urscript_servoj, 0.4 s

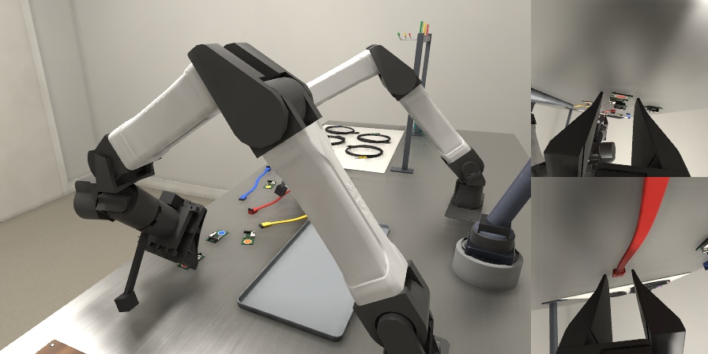R joints 24 41 78 74 134 112, 463 -216 814, 13 -70 -70, 99 15 4, 31. L joints -8 35 88 62 44 -98, 464 264 813, 3 -72 -70, 100 4 0, 42. Camera 18 665 1193, 51 -78 -35, -84 -54 -2
servoj([0.4206, 0.7189, 1.3596, 1.2900, 2.3333, 1.9469]) # right
rq_move(149) # right
servoj([-0.1382, 0.6151, 1.5336, 1.0882, 0.7760, -1.7088]) # left
rq_move(113) # left

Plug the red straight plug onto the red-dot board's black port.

servoj([0.4209, 0.7182, 1.3636, 1.2965, 2.3351, 1.9433]) # right
rq_move(245) # right
servoj([-0.1384, 0.6153, 1.5336, 1.0909, 0.7752, -1.7078]) # left
rq_move(207) # left
